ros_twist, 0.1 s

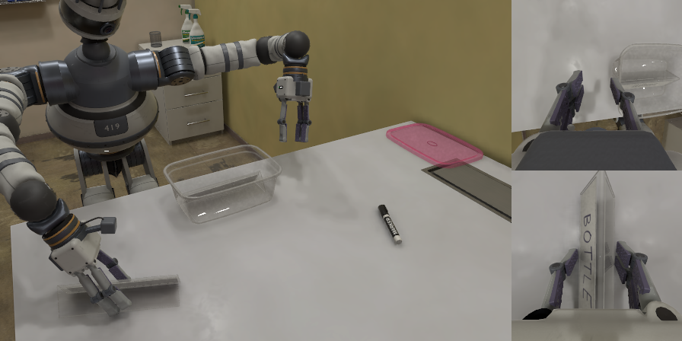R 649 -94 23, 23 42 -88, 95 -31 10, 63. L 421 411 142, 35 -21 -92, 4 -97 23, 46. Camera 1282 -108 625, -78 37 -51, 43 90 0

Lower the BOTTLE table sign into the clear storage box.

right_twist: {linear: {x: 0.000, y: 0.000, z: 0.000}, angular: {x: 0.00, y: 0.00, z: 0.00}}
right_gripper: {position: 0.052}
left_twist: {linear: {x: 0.000, y: 0.000, z: 0.000}, angular: {x: 0.00, y: 0.00, z: 0.00}}
left_gripper: {position: 0.046}
